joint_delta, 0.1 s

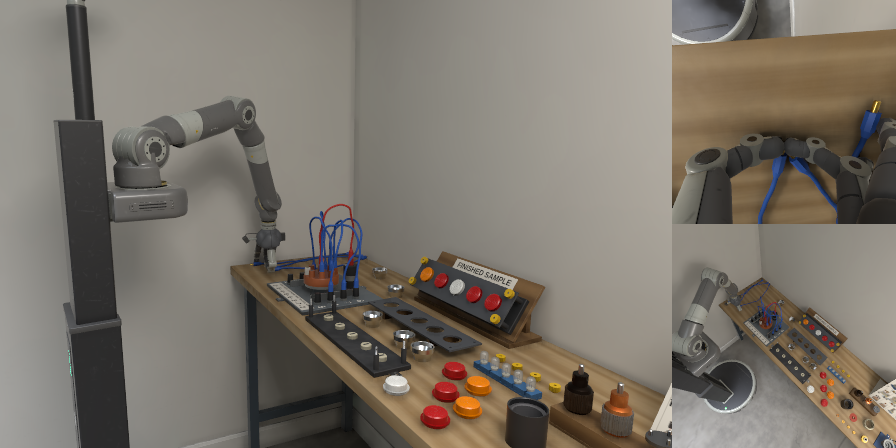R joints -24 68 9 85 -21 29 -45, 574 319 -7, 3 7 -100, 21 98 7, 0, tips 0 -12 155, 30 118 162, 0 10 158, -30 111 167. Torso joints 977. Base. Camera -228 -1531 558, 50 84 -18, 86 -51 1

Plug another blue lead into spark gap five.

R510481505548501460502500t500518490i500492506m500473481r500492505 B500500500
